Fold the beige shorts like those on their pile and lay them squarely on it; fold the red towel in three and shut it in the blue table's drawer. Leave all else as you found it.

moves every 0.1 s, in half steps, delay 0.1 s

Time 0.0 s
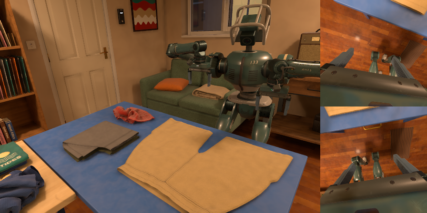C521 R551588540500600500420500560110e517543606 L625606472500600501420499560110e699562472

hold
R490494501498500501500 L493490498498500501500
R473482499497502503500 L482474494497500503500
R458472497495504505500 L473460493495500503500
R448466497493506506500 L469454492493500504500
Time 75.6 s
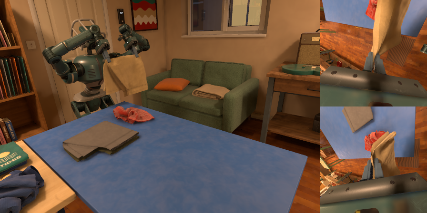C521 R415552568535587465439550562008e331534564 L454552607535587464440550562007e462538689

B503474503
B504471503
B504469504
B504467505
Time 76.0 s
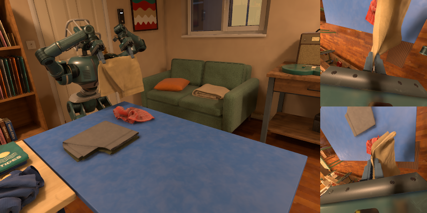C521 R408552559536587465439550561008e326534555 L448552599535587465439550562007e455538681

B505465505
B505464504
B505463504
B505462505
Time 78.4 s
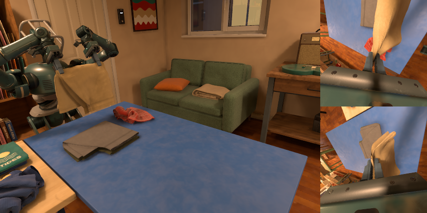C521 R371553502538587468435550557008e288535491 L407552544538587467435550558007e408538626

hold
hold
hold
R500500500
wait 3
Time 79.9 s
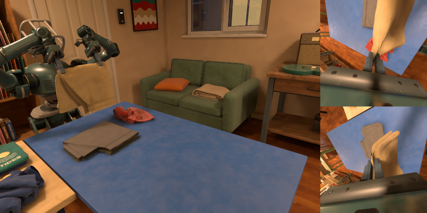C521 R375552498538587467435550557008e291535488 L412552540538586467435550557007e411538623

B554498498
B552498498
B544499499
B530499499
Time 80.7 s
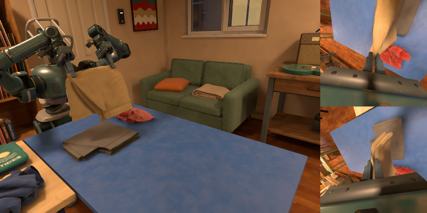C521 R395553478538587467435550558008e313535467 L432552519537587467436550558007e434538601

hold
hold
hold
R500500500
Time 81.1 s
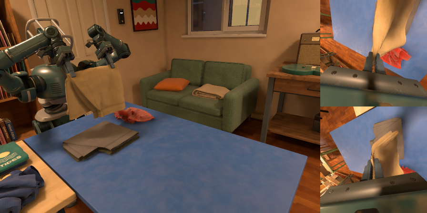C521 R395553478538587467435550558008e312535467 L432552520537587467436550558007e433538601

hold
hold
hold
hold
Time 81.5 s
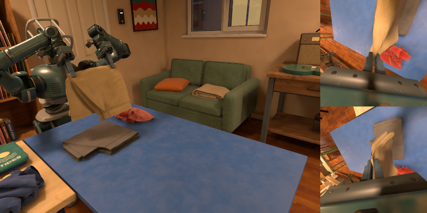C521 R395553478538587467435550558008e312535467 L432552520537587467436550558007e434538601

hold
hold
hold
hold
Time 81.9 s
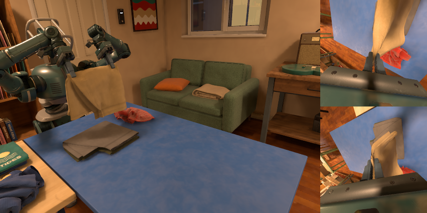C521 R395553478538587467435550558008e312535467 L432552520537587467436550558007e434538601

hold
R503498489499500498500 L504500491498500499500
R508498477497500497500 L509500479497498497500
R513500470495498497500 L511500470497498497500
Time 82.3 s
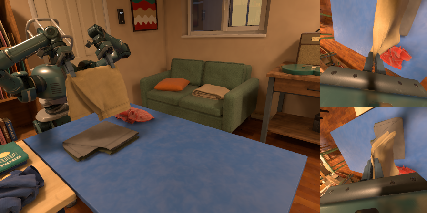C521 R396552477539586467436551557008e312535467 L433552518538586466436551558007e434538601

R514502467495498497500 L513500470497498495500
R516500465497498495500 L515500469495498495500
R517500462496498493500 L516500465495498495500
R517500462494500493500 L515500463494498493500
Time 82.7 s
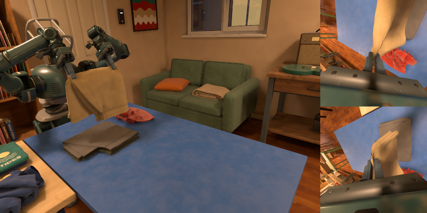C521 R399553469542584465436554555008e312537466 L436553511541584465437554556007e432538596

R518500460494500493500 L517500462494498493500
R520500460494498493500 L519500462492498494500
R522502459494498493500 L519502462492498494500
R522502459494498493500 L521502461494496493500
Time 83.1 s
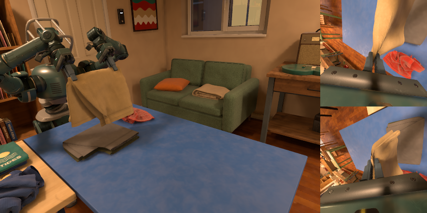C521 R403553462545581463439559553008e312539465 L439553504545581462439559553007e431539591

R524502458494498493500 L523502461494496491500
R524504457492498494500 L522502459492498492500
R526504458492498492500 L522504459492498492500e491500480
R526504458494498491500 L523504461492498492500
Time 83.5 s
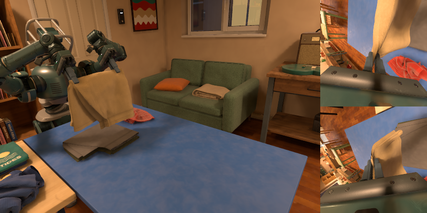C521 R408554452549577460441564549008e313541464 L444554495550577460441564549007e429540586

R526504458494498493500 L523504461492498492500
R529504459494498493500 L525506462494498493500
R529506461492498492500 L528506464494496493500
R527506462492498492500 L526504464492496492500
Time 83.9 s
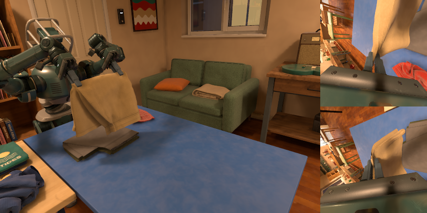C521 R415556442555572457444569545008e316544463 L450556486555572457444570545007e427541580

R528504464494498491500 L526506464492498492500
R528506466494498493500 L527508468494498491500
R528508466494500493500 L527508468494498493500
R528512466494500493500 L525510471494500493500
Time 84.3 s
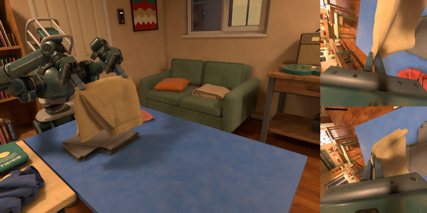C521 R422557434559567455447574541008e319546463 L456558478559567455447575541007e425543575

R527514468496500493500 L525514471494500493500
R525516471496498493500 L526518473494500493500
R526518473495498495500 L524518475495498495500
R524520475495500495500 L523520475495498495500
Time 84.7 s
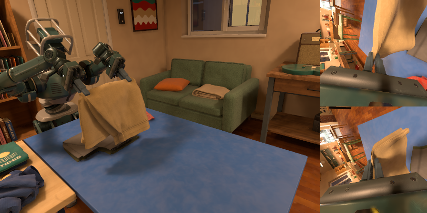C521 R428561428562563453450578538008e323549464 L462561472562563453450578538007e423547570

R523520475497500495500 L521518478497500495500
R521520478497500495500 L520518480497500495500
R520518480497500495500 L520516480497500495500
R518516483497500497500 L519516485495498495500
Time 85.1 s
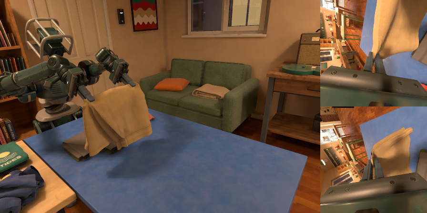C521 R432565423564560452452580536007e327553465 L466565468564560452452580537007e421550566

R516512483497500497500 L515514486
R510508491
R501502498498500499500 L502500499
L500498500
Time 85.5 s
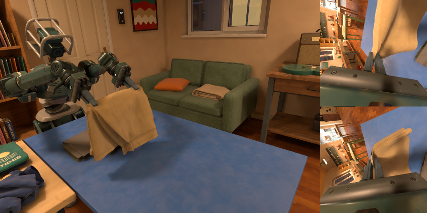C521 R436568420565558451454582535007e330555466 L469568465565558451454582535007e419553563

hold
hold
R500500500
hold
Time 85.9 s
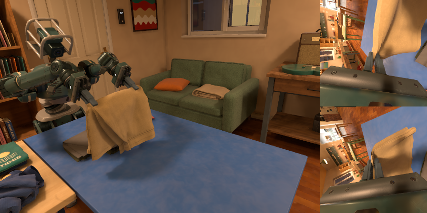C521 R435568420566557451454582534007e329555466 L469568465565558451454582535007e419553563

hold
hold
hold
hold
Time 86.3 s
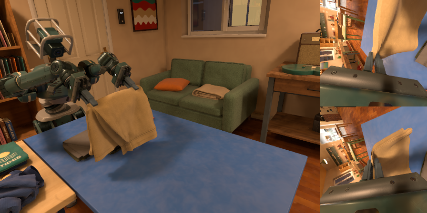C521 R436568420566557451454582534007e329555466 L469568465565558451454582535007e419553563

hold
hold
hold
hold
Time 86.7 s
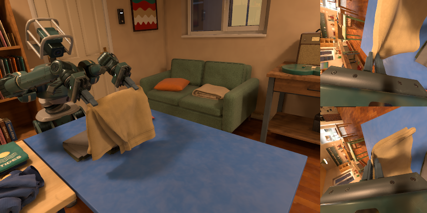C521 R436568420566557451454582534007e329555466 L469568465565558451454582535007e419553563

hold
hold
hold
hold
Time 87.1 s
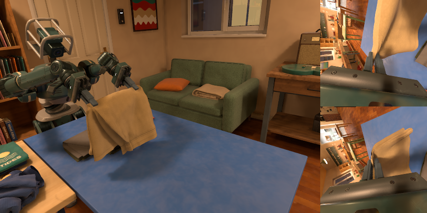C521 R436568420566557451454582534007e329555466 L469568465565558451454582535007e419553563

hold
hold
hold
hold
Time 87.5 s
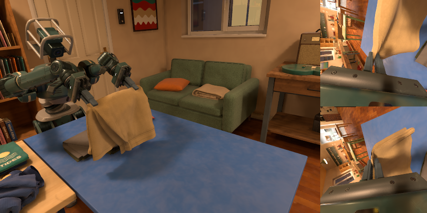C521 R436568420566557451454582534007e329555466 L469568465565558451454582535007e419553563

hold
hold
hold
hold
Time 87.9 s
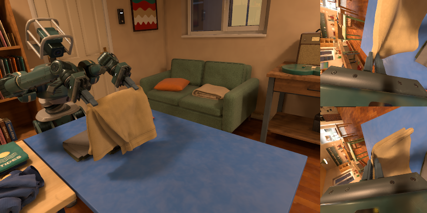C521 R436568420566557451454582534007e329555466 L469568465565558451454582535007e419553563

hold
hold
hold
hold
hold
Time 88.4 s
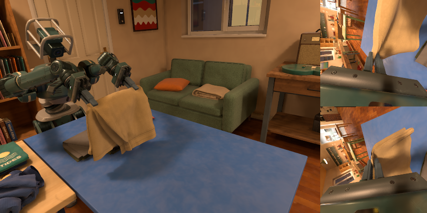C521 R436568420566557451454582534007e329555466 L469568465565558451454582535007e419553563

hold
hold
R495508503 L495508503
R489516507 L490516509e517500516
R484524510 L485522512e521500524
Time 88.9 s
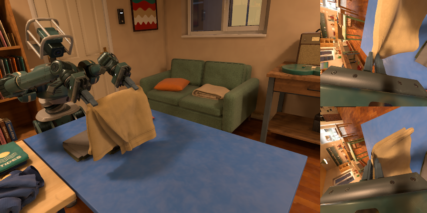C521 R435568420566557451454582534007e329555465 L469568465565558451454582535007e420553564

R483524513501500502500 L483524515e522504521
R481526513 L481526515500500500500e520504522
R479526516 L479526516
R475528517 L478526518501500502500
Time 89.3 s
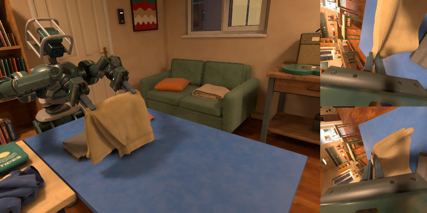C521 R432573423565558451453581535007e323557462 L465574467565558451454582535007e424553569

R474528517 L476526521
R472526520502500501500 L475524521
R470524520 L473524522
R468520521 L469522525
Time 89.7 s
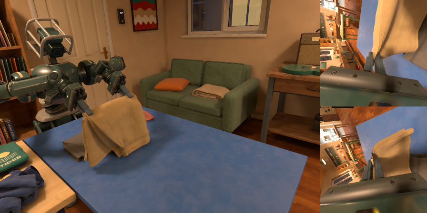C521 R426580427565559452453581535007e316560459 L460580472565559451453581535007e428555573

R467520523e466498490 L467520525502500501500
R465518526501500502500 L466518528
R465516526 L466516528
R465516524501502502500 L467516525
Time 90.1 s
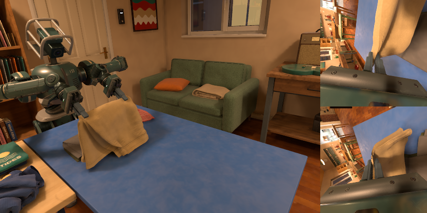C521 R419585433565559452453581535007e309560456 L452585477564560452452580536007e431555577

R465518524 L467518525
R469518523501500502500 L469518525501500502500e504494509
R470520520 L471518524e505494511
R470520520501500502500 L473516522
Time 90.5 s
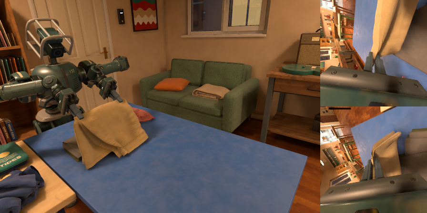C521 R412588438564560452452580536007e302561455 L445588483564560452452580536007e433556580

R472520520 L475520521
R475518517501500502500 L476518519501498502500
R477516514 L478516518
R479516514 L481514515
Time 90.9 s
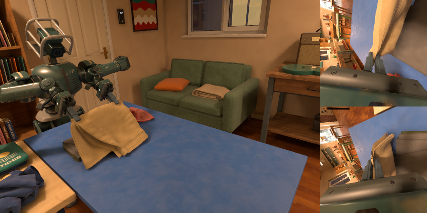C521 R406592443564561453451579536007e297563454 L439592487563561452451579537007e434556582

R482514511 L485514514502500499500
R491508504 L492508508
L497502503
R499498498
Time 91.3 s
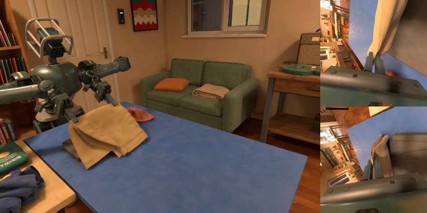C521 R402595445564561453451579536007e294564454 L436595490563562453451579537007e434557583

R499498498
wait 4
R495504503 L495504505
R487510507 L488510509
R482514511 L483516513
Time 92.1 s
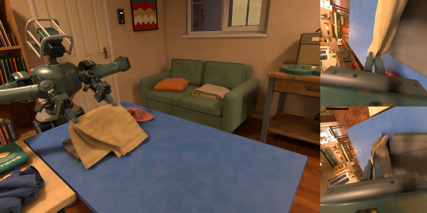C521 R402596446564561453451579536007e294565454 L435595490563562453451579537007e434557583

R481518513 L481518515
R479520516 L482520517
R477522516 L480520518
R477524516 L478522518
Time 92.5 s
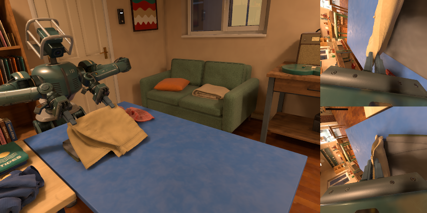C521 R398599449564561453451579536008e291566453 L431599493563562453451579537007e435559583

R477526516 L476524521
R475528517 L476528521
R476528519 L478528520
R475528517501502502500 L476528521
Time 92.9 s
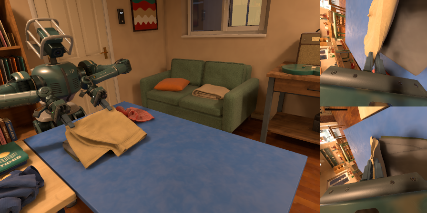C521 R393604452564561453451579536008e287569453 L426604497563562453451579537007e435561583

R475530517 L476528521e499506496
R476530519 L478530520
R477532516500500500500 L478530520
R479532516 L478530518
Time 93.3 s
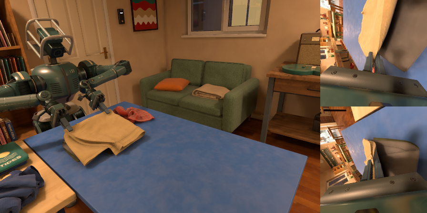C521 R388610456563562453451579537008e284572453 L421610501563562453451579537007e435563582

R479530516e487506499 L480530518
R479528514 L480530518
R480528511 L481528515
R482528511 L483526513
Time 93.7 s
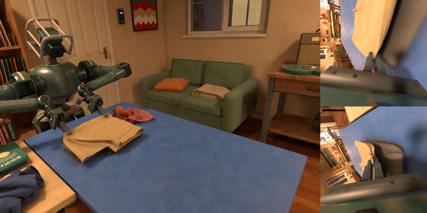C521 R383618461563561453451579537008e281574454 L416618505563562453451579537007e435567581

R484526510 L485524512
R486522508 L487522512
R487518507 L488520509
R491512504 L493512506500500500500
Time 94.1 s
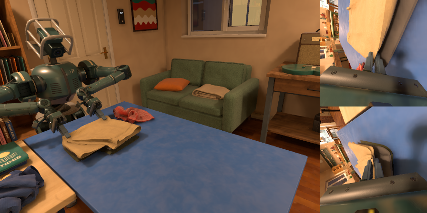C521 R380623463563561453451579537008e280577454 L413623508563562453451579537007e434570579

hold
hold
R499502498
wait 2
R501496496501500502511 L502498499500500500511
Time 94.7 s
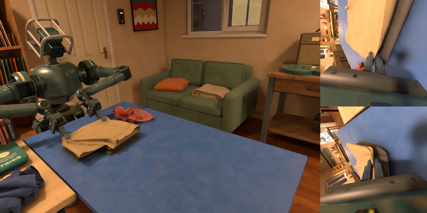C521 R379624464564561453451579537008e279578454 L412624508563561453451579537007e434571579

R503492495501500502523 L503492497500500500523
R507488494 L505488495
R507490496500500500513 L507488494501500502513
R502490499503500503500 L502490499503500503500
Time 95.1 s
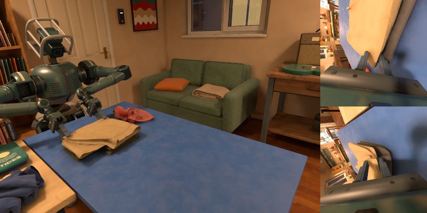C521 R379623463563562453451579537031e279577454 L413623508563561452451579537030e435571580

R495492505504500507500 L493492506505500505500
R485494512506500509500 L485494512506500509500
R476496519509500510500 L475496517507500511500
R469492523509500512500 L469494523509500512500e500488500
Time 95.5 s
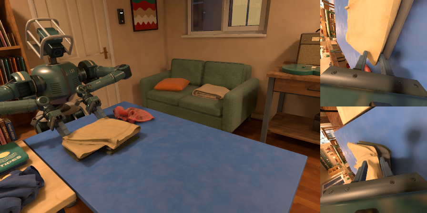C521 R378621464560566455447575539037e279575454 L412621509560565455448576539035e435569580

R465490526510500514500 L465492526512500513500
R467484525512500515500 L467484525513500517500
R472474520513500517500e497468503 L471474522513500519500
R481456513513500519500e507460502 L483456515515500517500
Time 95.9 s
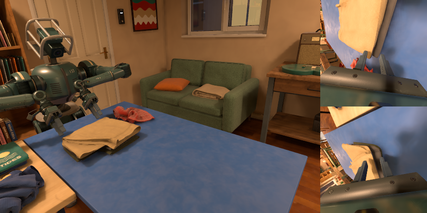C521 R370618470552576461439565546037e276572454 L404618514551576461439564546035e435567580

R496440507515500519500 L496442507515500517500
R520442505515500519500 L516442504513500519500
R540450504513500519500 L534450503513500517500
R549454504513500517500 L545454505513500517500
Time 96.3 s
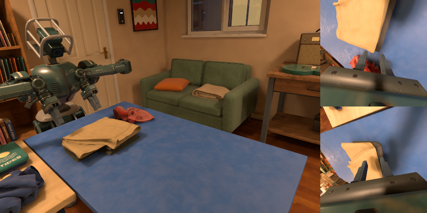C521 R372606471540586470431550552037e281564454 L405606516540586469431550552035e436562584

R549452504513500517500 L543454505513498517500
R549452506513500517500 L543454505513498517500
R551454505512500515500 L543456505515500517500
R549454504512500515500 L543454507513500517500
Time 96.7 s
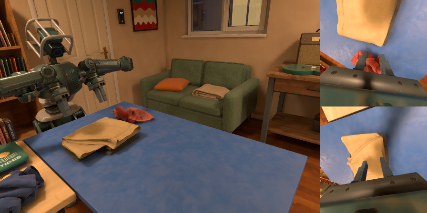C521 R382596472528594479425535556037e297557455 L414596517528594479425535556035e438559590

R548452502513500517500 L543454505512500515500e497470513
R549452504513500517500 L543454505512500515500e493458512
R549454504512500515500 L543454505513500517500e490456509
R550454501512500515500 L543454507513500517500e488460503
